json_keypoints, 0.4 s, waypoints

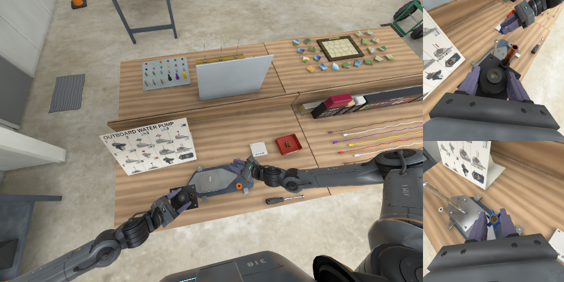R 360 -165 175, 51 57 -65, 74 -67 0, 30. L 249 106 272, 37 -67 -64, -88 -48 0, 59. Base. Head -12 69. Camera 215 -11 966, 35 -7 -93, -20 -98 0
{"right": {"points": [299.1, -232.8, 252.4, 341.5, -147.9, 174.7, 379.0, -181.5, 174.8]}, "left": {"points": [204.6, 186.0, 349.4, 214.5, 86.7, 272.0, 283.6, 124.7, 272.2]}, "base": [0.0, 0.0, 0.000], "head": [-0.202, 1.200]}

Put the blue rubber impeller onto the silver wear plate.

{"right": {"points": [291.6, -176.6, 325.3, 324.3, -88.2, 247.4, 363.1, -115.1, 247.5]}, "left": {"points": [204.7, 186.0, 349.9, 219.1, 89.1, 272.5, 279.4, 122.4, 272.7]}, "base": [-0.1, 0.2, 0.000]}
